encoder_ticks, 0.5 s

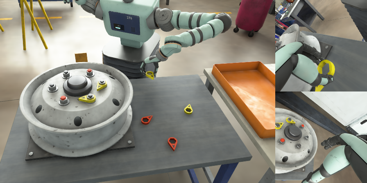R joints 148 66 -78 100 -117 119 -152, 454 -105 469, 0 0 -100, 100 0 0, 81, tips 13 -10 103, 18 89 104, 3 90 105. L joints 62 101 -51 129 138 -58 -31, 395 244 133, 1 1 -100, -15 99 1, 33, tips 12 -15 104, 18 -61 105, 3 -60 105. Torso joints 154. Base. Camera 1318 484 783, -74 -24 -63, -34 94 4
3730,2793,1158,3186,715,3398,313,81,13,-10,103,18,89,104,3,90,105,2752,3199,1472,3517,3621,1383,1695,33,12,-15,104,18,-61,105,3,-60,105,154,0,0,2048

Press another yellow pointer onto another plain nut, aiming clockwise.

3736,2794,1157,3183,715,3402,309,81,13,-10,103,18,89,104,3,90,105,3016,3030,1431,3488,3429,1287,2268,18,13,-26,102,18,-54,104,3,-56,104,151,0,0,2048
